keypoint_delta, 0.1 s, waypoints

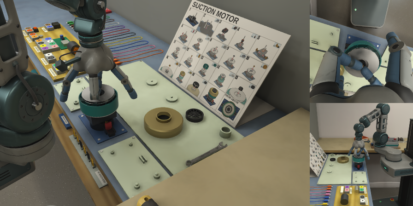R -156 444 655, 0 100 0, -9 0 100, 2, tips 0 -10 126, 97 0 155, 0 11 125, -99 0 156. Base. Camera 1349, 1 58 81, 100 -1 0

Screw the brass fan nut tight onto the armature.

R500505500498500504503500495t500513488i500500500m500481480r500500500 B500500500
